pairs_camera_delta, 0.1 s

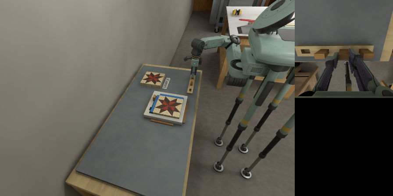R 366 -192 1231, 7 73 68, 33 -66 68, 29. Base. Camera 1647, -7 -73 -68

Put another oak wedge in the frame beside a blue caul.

position x=-15 y=-22 z=-34 rotation rx=-0.8 ry=-3.4 rz=-2.9 grip=-8
